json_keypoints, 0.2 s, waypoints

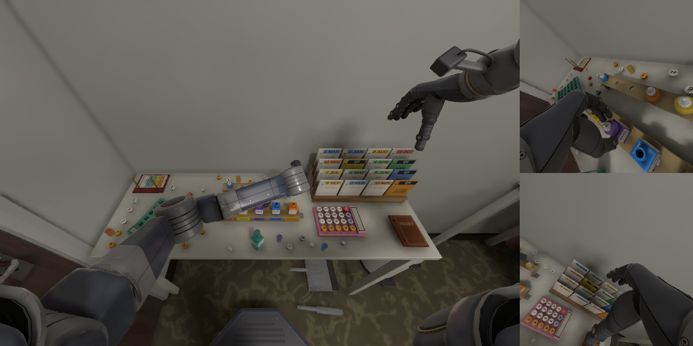R 484 -343 434, 0 0 -100, 100 0 0, 96, tips 15 -12 123, 21 106 124, 4 106 125, -13 107 122, -28 104 102. L 500 0 98, 0 0 -100, -48 -88 0, 32, tips 15 -23 125, 24 -70 125, 7 -70 125, -10 -40 66, -22 -39 59. Base. Head 0 48. Camera 113 -3 694, 67 0 -74, 0 -100 0
{"right": {"points": [484.2, -344.0, 554.0, 425.9, -343.5, 434.1, 541.9, -343.5, 433.8], "thumb": [14.9, -12.0, 123.1], "index": [21.1, 105.6, 124.2], "middle": [3.9, 106.3, 125.3], "ring": [-12.5, 106.7, 121.6], "little": [-28.1, 104.4, 102.2]}, "left": {"points": [499.6, -0.5, 218.4, 487.5, -22.7, 98.3, 512.1, 22.9, 98.5], "thumb": [15.2, -23.4, 124.5], "index": [23.8, -70.2, 125.2], "middle": [6.6, -70.2, 125.4], "ring": [-10.3, -39.9, 66.2], "little": [-21.8, -39.3, 59.2]}, "base": [0.0, 0.0, 0.000], "head": [0.001, 0.837]}

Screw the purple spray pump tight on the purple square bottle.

{"right": {"points": [483.9, -343.0, 554.3, 425.7, -342.7, 434.4, 541.7, -342.7, 434.2]}, "left": {"points": [499.8, -0.4, 218.4, 487.6, -22.2, 98.3, 512.1, 22.6, 98.6], "thumb": [15.1, -24.8, 124.5], "index": [23.8, -69.2, 125.2], "middle": [6.6, -69.4, 125.4], "ring": [-10.4, -40.0, 66.2], "little": [-21.5, -39.4, 59.3]}, "base": [-0.1, 0.1, 0.000], "head": [-0.001, 0.837]}
